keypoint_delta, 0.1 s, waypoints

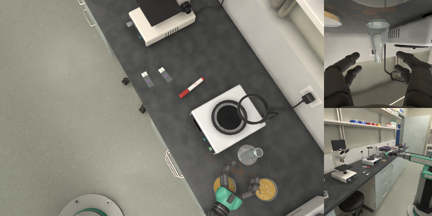R 305 1072 4, 59 15 80, -81 0 59, 84, tips 18 -50 146, 18 50 146, -18 50 146, -18 -50 146. Camera 1181, 0 97 23, 100 0 0

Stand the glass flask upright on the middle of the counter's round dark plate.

R500510500497500503504500497t500500500i500500500m500500500r500500500
